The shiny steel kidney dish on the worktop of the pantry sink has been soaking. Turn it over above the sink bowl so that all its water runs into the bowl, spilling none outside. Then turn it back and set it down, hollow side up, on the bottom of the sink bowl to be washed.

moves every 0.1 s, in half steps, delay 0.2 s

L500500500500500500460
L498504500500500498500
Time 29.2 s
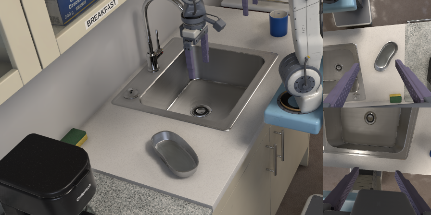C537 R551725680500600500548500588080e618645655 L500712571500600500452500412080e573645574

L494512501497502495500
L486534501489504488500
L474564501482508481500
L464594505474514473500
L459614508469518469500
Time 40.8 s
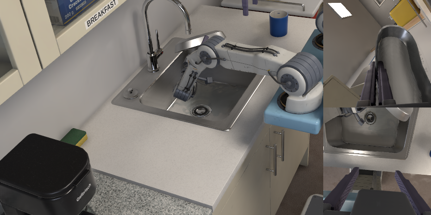C537 R551725680500600500548500588080e618645655 L509766710544458579466574558003e513735631

L494618501397514474500
L498618500397510476500
L500614498398506478500
L503608493398502478500
L504600489400496477500
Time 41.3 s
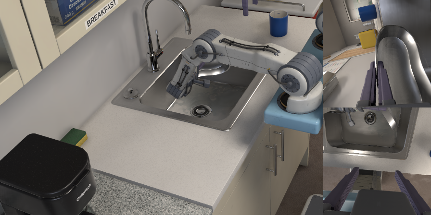C537 R551725680500600500548500588080e618645656 L508792711551515585489599489003e510725628

L504590481402488477500
L505580475405480476500
L505566462409472473500
L509552451413464471500
L508538439416456466500
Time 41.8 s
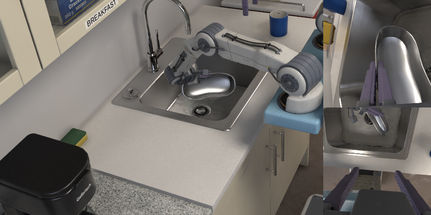C537 R550725680500600500548500588080e618645656 L509810707552556565506573432003e513722630

L508528429418450459500
L509526421423446452500
L507528421429442449500
L504544436441442451500
L500564457455444458500
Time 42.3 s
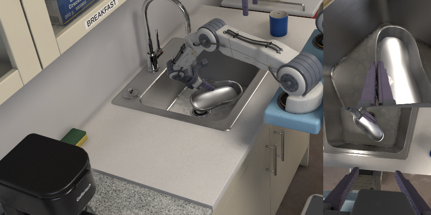C537 R550725680500600500548500588080e618645655 L510818694554573543546517413003e514719631

L496582480472460473500
L496588493485476487500
L498576500495490495500
L500558500
L500534500
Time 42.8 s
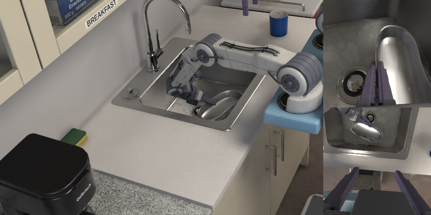C537 R551725680500600500548500588080e618645655 L510833687558571541570483431003e511731628

L500518500
hold
hold
hold
L500506500500500502527
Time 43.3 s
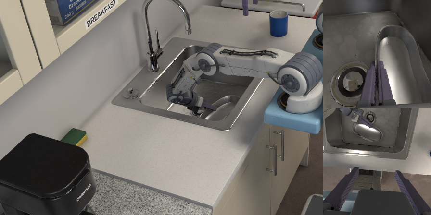C537 R551725680500600500548500588080e618645655 L510838687558570541571482431003e511740628

hold
L500504502
hold
hold
L498496500
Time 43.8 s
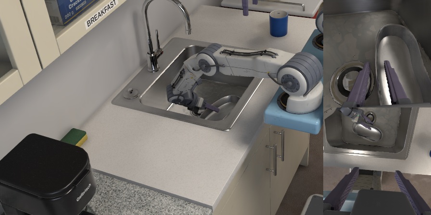C537 R551725680500600500548500588080e618645655 L510839687558571541571483431030e511740628

L496486499
L489464498
L481442496
L470414494
L462396491
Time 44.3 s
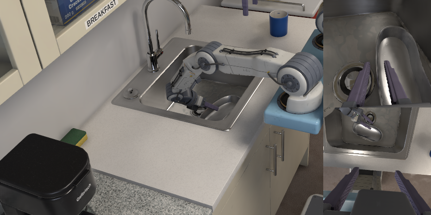C537 R550725680500600500548500588080e618645655 L509836687557571542571483431030e511739628

L455382489
L452380485
L450378484
L447380482
L450386484
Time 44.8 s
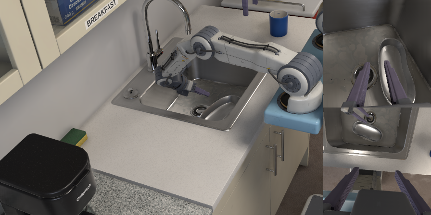C537 R551725680500600500548500588080e618645655 L501814685557571542571483432030e508722625

L454398483
L465424489
L478452492
L489476496
hold
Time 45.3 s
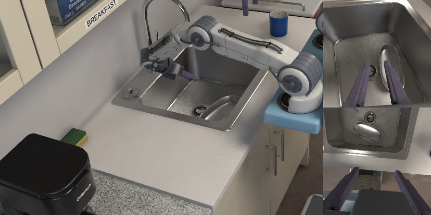C537 R551725680500600500548500588080e618645655 L491793681557571542571483432030e507710620

hold
hold
hold
hold
hold
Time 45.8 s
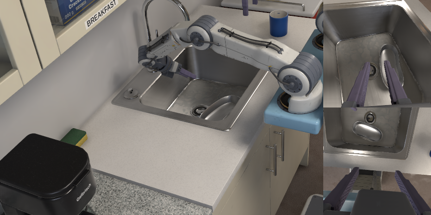C537 R551725680500600500548500588080e618645655 L490791681557571541571483431030e507709619

hold
hold
hold
hold
hold
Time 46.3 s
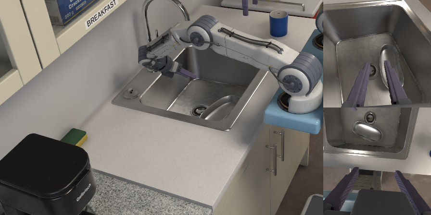C537 R551725680500600500548500588080e618645655 L490791681557571541571483431030e507709619

hold
hold
hold
hold
hold
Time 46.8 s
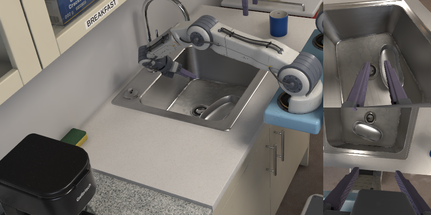C537 R551725680500600500548500588080e618645655 L490791681557571541571483431030e507709619

hold
hold
hold
hold
hold
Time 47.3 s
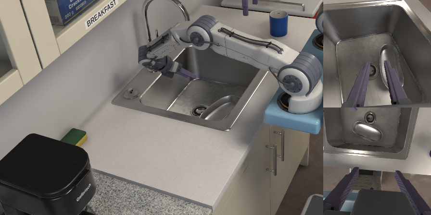C537 R551725680500600500548500588080e618645655 L490791681557571541571483431030e507709619

done
